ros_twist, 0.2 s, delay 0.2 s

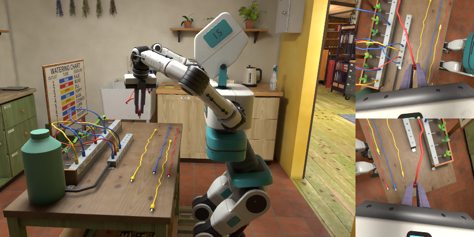R 481 -397 265, 17 15 -97, 89 -45 9, 12. L 454 161 265, 11 -26 -96, -95 -32 -2, 12. Base. Camera 242 1375 570, 3 -96 -27, -100 -4 1

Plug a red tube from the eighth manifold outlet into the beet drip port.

right_twist: {linear: {x: 0.092, y: 0.063, z: -0.004}, angular: {x: 0.53, y: -0.12, z: -0.46}}
right_gripper: {position: 0.000}
left_twist: {linear: {x: 0.085, y: -0.049, z: -0.012}, angular: {x: -0.54, y: -0.12, z: 0.37}}
left_gripper: {position: 0.000}
cmd_vel: {linear: {x: 0.000, y: 0.000}, angular: {z: 0.00}}
